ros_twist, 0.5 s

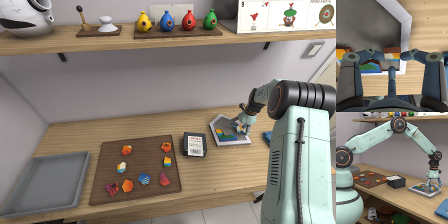R 512 -301 43, 0 0 -100, -58 -81 0, 36, tips 0 -27 133, 23 14 132, -21 12 131. Base. Head -8 45. Camera 54 199 717, 70 -10 -71, -14 -99 0

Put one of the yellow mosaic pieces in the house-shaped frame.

twist: {linear: {x: -0.008, y: -0.001, z: -0.003}, angular: {x: 0.00, y: 0.00, z: 0.00}}
gripper: {position: 0.021}
thumb: {thumb_x: 0.000, thumb_y: 0.000, thumb_z: 0.000}
index: {index_x: 0.000, index_y: 0.000, index_z: 0.000}
middle: {middle_x: -0.002, middle_y: 0.002, middle_z: 0.000}
cmd_vel: {linear: {x: 0.000, y: 0.000}, angular: {z: 0.000}}
head: {pan: 0.00, tilt: 0.00}
